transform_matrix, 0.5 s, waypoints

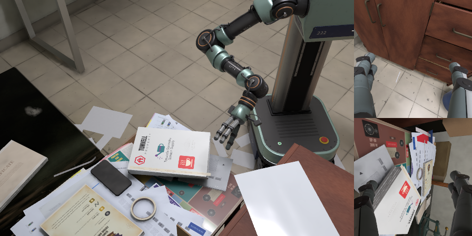R 485 -497 745, 65 -57 -50, 38 -33 87, 126, tips 0 -74 146, 12 73 147, -12 73 147. L 627 252 716, 77 -40 -50, -42 -91 8, 126, tips 0 75 145, 12 -74 147, -12 -74 147. Camera 1252 -683 1760, -66 2 -75, 6 100 -3
right matrix: 0.656 0.378 0.653 0.485 0.755 -0.329 -0.567 -0.497 0.000 0.865 -0.501 0.745; gripper: 0.126; thumb: 0.000 -0.074 0.146; index: 0.012 0.073 0.147; middle: -0.012 0.073 0.147
left matrix: 0.484 -0.415 0.770 0.627 -0.144 -0.906 -0.398 0.252 0.863 0.082 -0.498 0.716; gripper: 0.126; thumb: 0.000 0.075 0.145; index: 0.012 -0.074 0.147; middle: -0.012 -0.074 0.147

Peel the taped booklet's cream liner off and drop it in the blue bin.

right matrix: 0.655 0.378 0.654 0.503 0.755 -0.328 -0.567 -0.513 0.000 0.866 -0.500 0.676; gripper: 0.091; thumb: 0.000 -0.056 0.146; index: 0.012 0.050 0.147; middle: -0.012 0.050 0.147
left matrix: 0.483 -0.415 0.771 0.627 -0.144 -0.906 -0.398 0.252 0.864 0.082 -0.498 0.716
